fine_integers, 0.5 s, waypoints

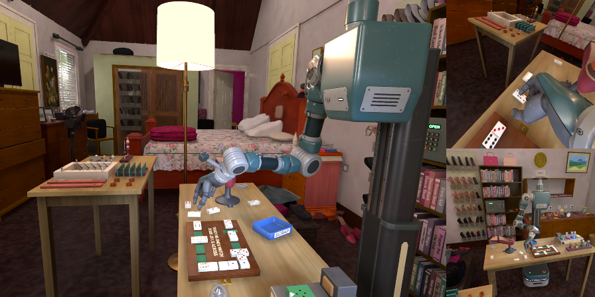R 475 -180 866, 37 15 -92, 38 -92 1, 21, tips 15 22 125, 15 72 126, 6 43 74, -10 40 66, -21 39 60. Base. Camera 411 699 1217, -2 -99 -17, -100 2 3
47513,-18021,86610,-29496,-5887,-6137,2126,1506,2164,12464,1541,7232,12566,630,4346,7436,-1016,4025,6607,-2103,3914,5986,0,0,0

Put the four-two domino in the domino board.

48794,-21928,83352,-30834,-436,-6589,2132,1517,2150,12466,1535,7226,12563,628,4351,7450,-1029,4089,6523,-2134,3926,5903,-2,-2,0
